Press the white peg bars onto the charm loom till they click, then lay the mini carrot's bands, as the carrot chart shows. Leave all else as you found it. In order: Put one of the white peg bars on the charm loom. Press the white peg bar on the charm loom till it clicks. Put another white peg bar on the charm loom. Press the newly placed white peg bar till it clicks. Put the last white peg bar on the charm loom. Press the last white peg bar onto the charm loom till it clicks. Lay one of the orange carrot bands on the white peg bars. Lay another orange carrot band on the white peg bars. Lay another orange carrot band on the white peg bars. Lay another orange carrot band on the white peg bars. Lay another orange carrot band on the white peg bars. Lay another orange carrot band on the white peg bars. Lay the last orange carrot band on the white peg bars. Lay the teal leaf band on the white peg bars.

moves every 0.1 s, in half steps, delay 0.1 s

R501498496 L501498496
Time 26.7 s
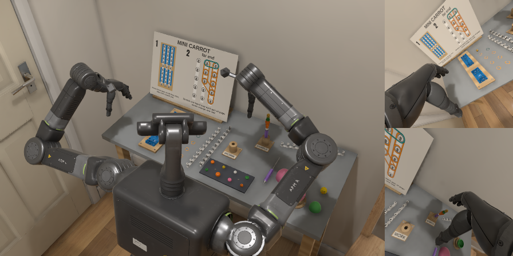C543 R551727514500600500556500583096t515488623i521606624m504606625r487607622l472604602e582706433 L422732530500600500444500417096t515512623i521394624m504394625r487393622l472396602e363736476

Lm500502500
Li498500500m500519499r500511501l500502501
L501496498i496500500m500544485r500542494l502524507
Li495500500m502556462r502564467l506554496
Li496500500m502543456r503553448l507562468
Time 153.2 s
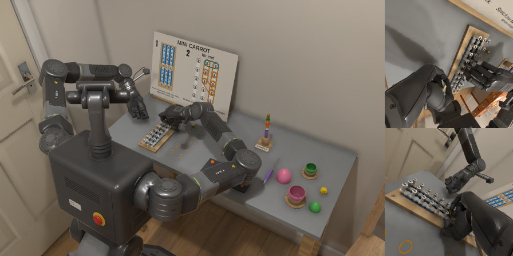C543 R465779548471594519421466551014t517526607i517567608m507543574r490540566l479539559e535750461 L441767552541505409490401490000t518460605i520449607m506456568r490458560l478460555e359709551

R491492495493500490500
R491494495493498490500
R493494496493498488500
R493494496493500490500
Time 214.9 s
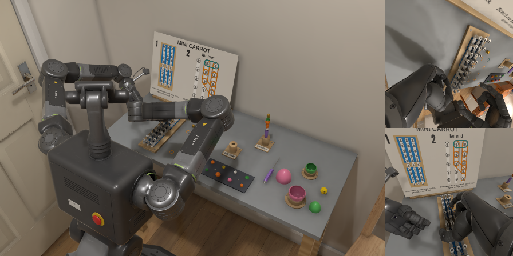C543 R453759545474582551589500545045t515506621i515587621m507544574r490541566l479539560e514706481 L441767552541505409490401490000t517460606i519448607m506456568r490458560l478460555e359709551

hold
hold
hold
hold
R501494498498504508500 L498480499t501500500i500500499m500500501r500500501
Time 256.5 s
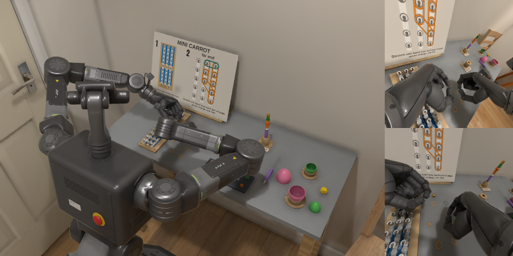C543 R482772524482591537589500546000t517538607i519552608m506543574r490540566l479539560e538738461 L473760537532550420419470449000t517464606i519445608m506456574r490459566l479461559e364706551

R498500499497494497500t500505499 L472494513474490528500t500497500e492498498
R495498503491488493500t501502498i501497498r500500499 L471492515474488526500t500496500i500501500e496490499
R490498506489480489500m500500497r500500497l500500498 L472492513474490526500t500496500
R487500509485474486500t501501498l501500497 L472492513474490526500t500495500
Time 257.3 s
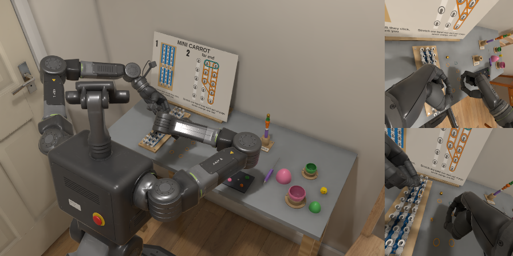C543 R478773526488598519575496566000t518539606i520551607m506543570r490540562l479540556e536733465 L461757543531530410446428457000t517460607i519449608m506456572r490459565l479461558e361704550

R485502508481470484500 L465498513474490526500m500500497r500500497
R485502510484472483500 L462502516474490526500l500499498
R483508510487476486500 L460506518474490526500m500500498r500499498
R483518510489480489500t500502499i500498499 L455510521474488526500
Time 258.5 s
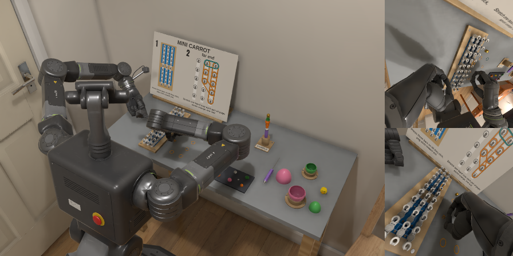C543 R472780530501600502555498584000t517539606i519551608m506543569r490541561l479540555e529731473 L441766553541505409490401491000t517460606i519449608m506456568r490459561l478460555e359708550

Lt500499499
hold
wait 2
R501510498
R499520498
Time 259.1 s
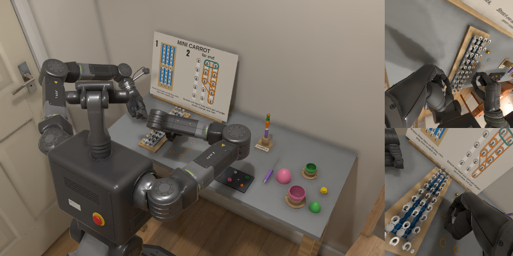C543 R472780530501600502555498584000t517539606i519551608m506543569r490541561l479540555e529731473 L441767553541505409490401490000t517461606i519449608m506456568r490459561l478460555e360708551

R499522496
R499514498
R501510498
R501510498 Lt500498499
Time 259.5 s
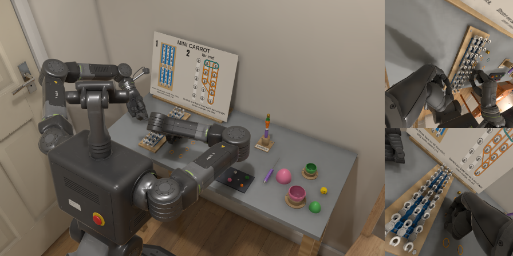C543 R472784530501600502555498584000t517539606i519551608m506543569r490541561l479540555e529733473 L441767553541505409490401490000t517461606i519449608m506456568r490459561l478460555e360708551

R501510498t501503499i501497498
R501510498t501506497i501494496m500501499r500500499l500500499 Li500502499
Rt501508497i501493496m500500497r500501498l500501498
Rt501507497r500500497 Lt501498499
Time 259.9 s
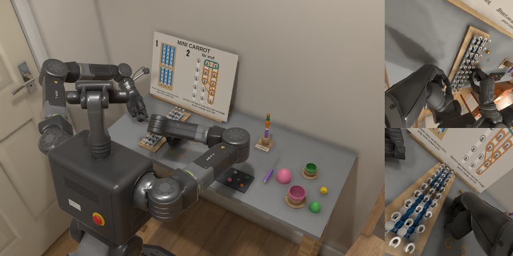C543 R472786530501600501555498584000t518540606i520550607m506544568r490541561l479540555e529735473 L441767553541505409490401490000t517461606i519449608m506456568r490459561l478460555e360708551

Rm500500497l500501498
Rm500501497r499501497l500501498
hold
hold
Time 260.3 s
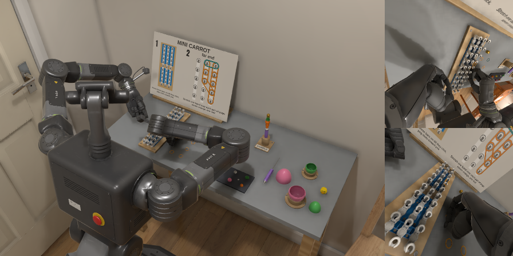C543 R472787530501600502555498584000t518540606i521550607m506544565r490541558l478541552e529735472 L441767553541505409490401490000t517461606i519449608m506456568r490459561l478460555e360708551

R501502498r500501499l500500499
R501506498
R502506501
R503504503
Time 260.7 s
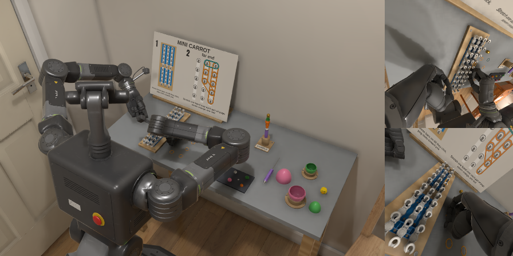C543 R472787530501600502555498584000t518540606i521550607m506545563r490543556l478542551e529735472 L441767553541505409490401490000t518461606i519449608m506456568r490459561l478460555e360708551

R505504505 L501498498
R507504506
R509504507
R509504507
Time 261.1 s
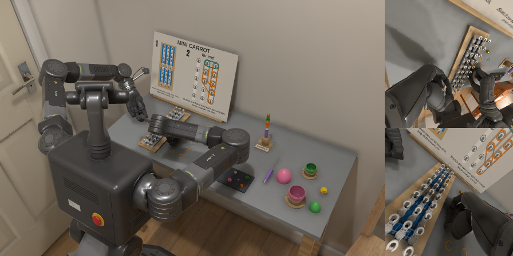C543 R472787531500600502554498584000t517539606i521549607m506545563r490543556l478542551e529735472 L441767553541505409490401490000t518461606i519449608m506456568r490459561l478460555e360708551

hold
hold
hold
R504492501
R504478501
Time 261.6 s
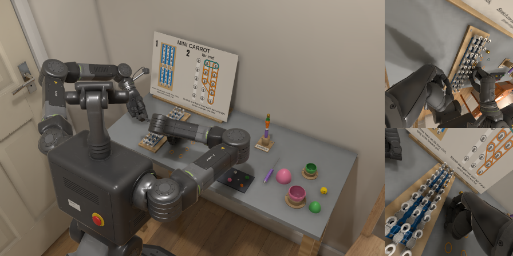C543 R473787532500600502554498584000t517539606i521549606m506545563r490543556l478542551e529735472 L441767553541505409490401490000t518461606i519449608m506456568r490459561l478460555e360708551

R502468501
R501466496e501476502
R499476496i500494496
hold
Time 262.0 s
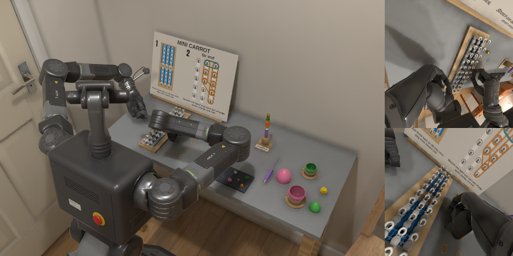C543 R473782533501600502555498584000t517540606i521549607m506545563r490543556l478542551e529732473 L441767553541505409490401490000t518461606i519449608m506456568r490459561l478460555e360708551

hold
Ri500495496
hold
Rt501505498i500497498m500501498r500501499l500501499
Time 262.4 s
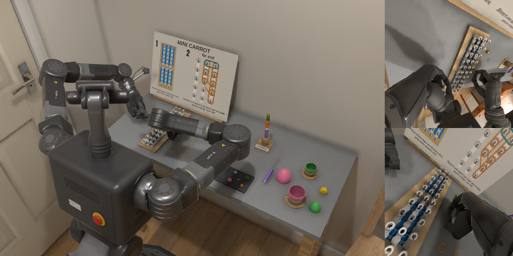C543 R473781533501600502555498584000t517540606i520550607m506545563r490543556l478542551e529731473 L441767553541505409490401490000t518461606i519449608m506456568r490459561l478460555e360708551

Rt501502499i500500499m500500499r500501500l501500500
Rt501501499m500500502r500499502l501499502
Rm500499504r500498503l501498503
R499504496m500499504r500498503l501499503
R496512493i500499500m500499503r500499502
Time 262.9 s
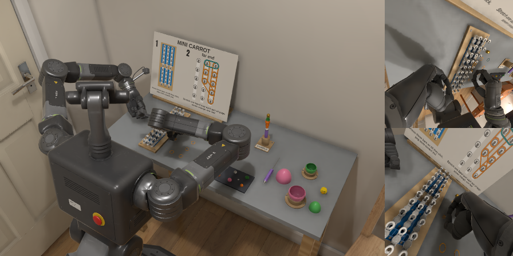C543 R473781533501600502555498584000t517540606i520551607m506544565r490542558l478541553e529731473 L441767553541505409490401490000t518461606i519449608m506456568r490459561l478460555e360708551

R494518490r500500502
R498516493l500500501 Lt500498499
R501512496m500500501
R501512498
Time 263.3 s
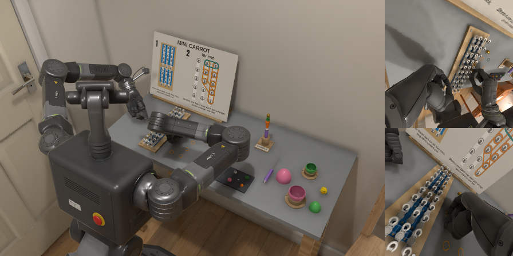C543 R472784532501600502555498584000t517539606i520551607m506544567r490542560l479541554e529733473 L441767553541505409490401490000t517461606i519449608m506456568r490459561l478460555e360708551

R501512498t501504498i501495497
R501512498t501507497i501493496m500501499r500500499l500500499
R503508497i501493496m500500497r500501497l500501498
R504504493
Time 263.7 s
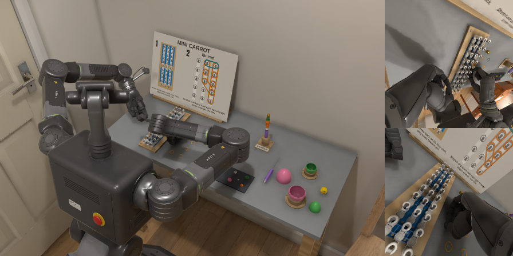C543 R472787532501600502555498584000t517540606i521550607m506544567r490542560l478541554e529735473 L441767553541505409490401490000t517461606i519449608m506456568r490459561l478460555e360708551

R507504491t501507497i500493497m500500497l500501498
R509504490m500501498r500501498l500500498
R511504491m500501498
R509504490
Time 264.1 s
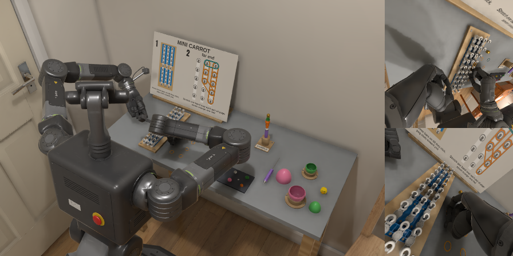C543 R473787531501600502555498584000t518541606i522550607m506544564r490543557l478542552e529735472 L441767553541505409490401490000t517461606i519449608m506456568r490459561l478460555e360708551

R511504491
R511504491
R511504491
hold
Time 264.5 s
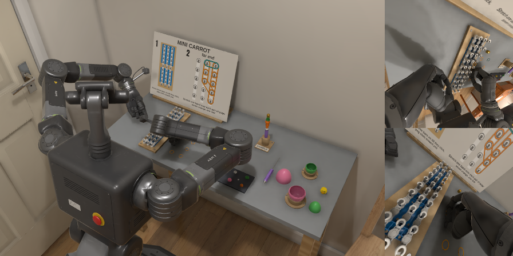C543 R474787530500600502555498584000t518540606i522549607m506545563r490543556l478541551e531735471 L441767553541505409490401490000t517461606i519449608m506456568r490459561l478460555e360708551

hold
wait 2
R504492495
R504478495
R501468496
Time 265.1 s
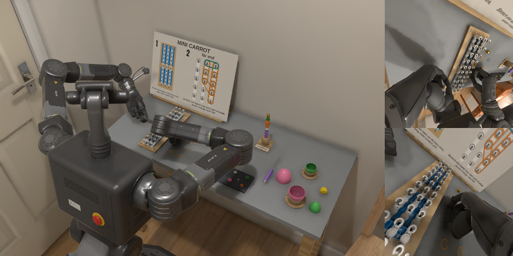C543 R475786530501600502555498584000t517540606i522549607m506545563r490543556l478541551e531735470 L441767553541505409490401490000t517461606i519449608m506456568r490459561l478460555e360708551

R499466498i499494496e499476502
R499478498
hold
hold
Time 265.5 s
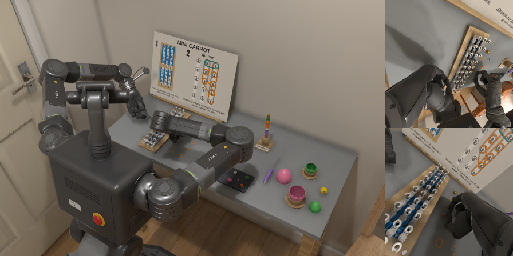C543 R475781530501600502555498584000t516540606i521549607m506545563r490543556l478541551e531731470 L441767553541505409490401490000t517461606i519449608m506456568r490459561l478460555e360708551

Ri500495497
Rt502505498i500497498m500501499r499500499l500501499
Rt502502499i500500499m500500501r499500500l501500500
Rm500499503r500499502l501499502
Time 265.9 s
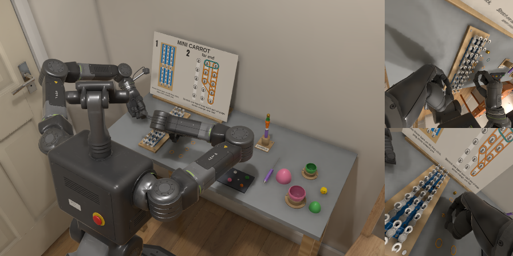C543 R475781530501600502555498584000t516540606i519550608m507545562r490543556l478542551e531731470 L441767553541505409490401490000t517461606i519449608m506456568r490459561l478460555e360708551

Rt501501499m500499504r500499503l501499503
Rm500499503r500499503l501499503
R501500498500504500500t501501499m500500502r500499502 Li501501499
R498504499500512500500r500499502
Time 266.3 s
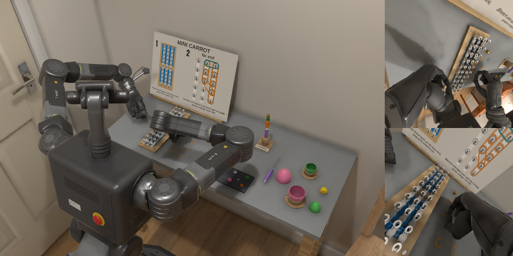C543 R475781530501600502555498584000t517540606i519551607m507544566r490542559l478541554e531731470 L441767553541505409490401490000t517461606i519449608m506456568r490459561l478460555e360708551

R498508501500518500500m500500501l500500501
R497510503500520500500m500500501
R499510504500516500500
R498510499500510500500
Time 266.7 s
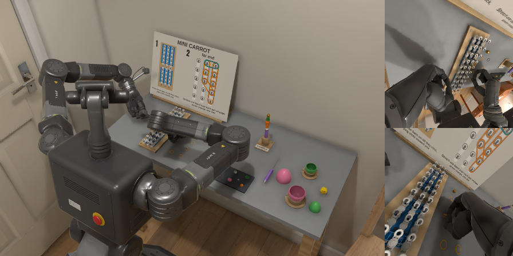C543 R474783531501600501564499577000t517540606i520551607m507544568r490541560l478540555e529733473 L441767553541505409490401490000t517460606i520449607m506456568r490459561l478460555e360708551

R501512498 Li500502499
R501512498
R501512498i501497499
R501512498t501505498i501495498
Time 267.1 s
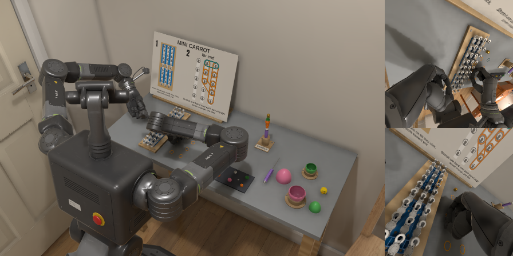C543 R474786531501600501566499575000t517540606i520551607m507544568r490541560l478540555e527735474 L441767553541505409490401490000t517460606i520449607m506456568r490459561l478460555e360708551

R501510496t501507496i501492496m500500499r500501498l501500499
Rm500500497r500501497l501501498
hold
Rt501508496m500500497r500501497l500501498
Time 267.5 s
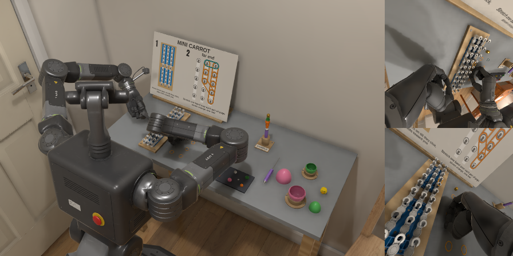C543 R475787531501600502566498575000t517540606i520550607m507544566r490542558l479541553e527736474 L441767553541505409490401490000t517460606i520449607m506456568r490459561l478460555e360708551

Rt501508497m500501498
R501498498500500500500m500501498l500500499
hold
hold
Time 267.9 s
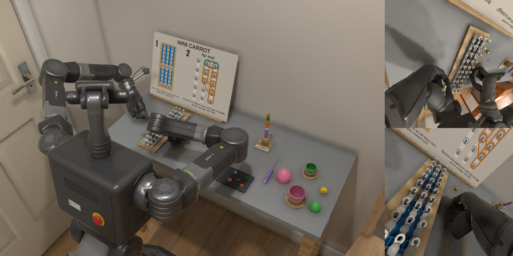C543 R475787531501600501566498575000t517540606i520550607m507545563r490543556l478541552e527736474 L441767553541505409490401490000t517460606i520449607m506456568r490459561l478460555e360708551

hold
R501498498
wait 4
R501498498
hold
hold
Rl500501499
Rt501506496i500494496l500501500
Rt501501498i500500498m500499504r500498502l501499502
Rt500495501i498507500m500500507r500498507l501497506
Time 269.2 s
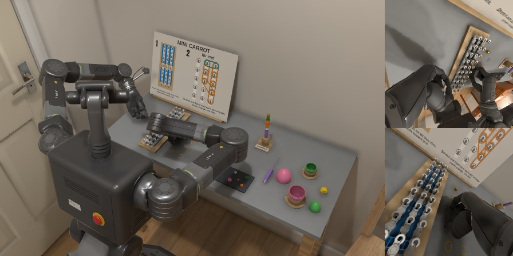C543 R475786531501600501566498575000t517540606i521550607m507545563r490543556l478542551e527735474 L441767553541505409490401490000t517460606i520449607m506456568r490459561l478460555e360708551

Rt500492502i496511501m500499510r500498508l501498507
Ri497510501l500499505
Rt500495500i498507501m500499505r500500504l500500504
Rt500496500i499503500l500500502
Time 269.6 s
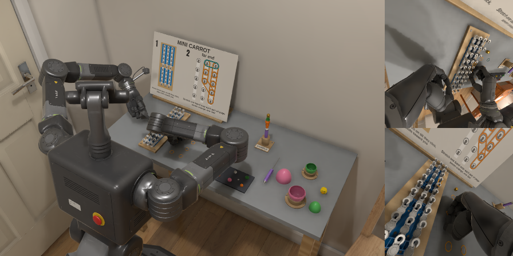C543 R475786531501600501566498575001t517536607i518559608m507544572r490540564l479540558e527735474 L441767553541505409490401490000t517460606i520449607m506456568r490459561l478460555e360708551

Rt500496500
hold
Ri500499500
Rt501499500
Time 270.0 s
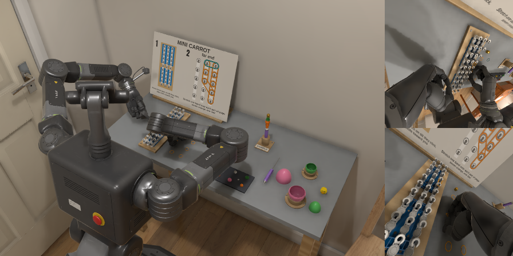C543 R475786531501600501566498575006t517532606i518562608m507543574r490541566l479539560e527735474 L441767553541505409490401490000t517460606i520449607m506456568r490459561l478460555e360708551

hold
Rt501500500
hold
hold
Rt500501501
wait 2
R499502496506500493500
R499504496514502487500t499501500
R500504494517502484500
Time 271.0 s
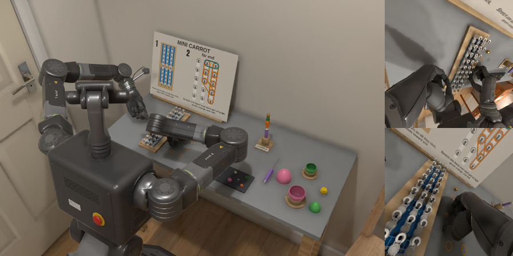C543 R474786531503600504566495575005t518533606i518561608m507543574r490541566l479539560e527735474 L441767553541505409490401490000t517460606i520449607m506456568r490459561l478460555e360708551

R501504496516500486500
R501504496509500490500
hold
hold
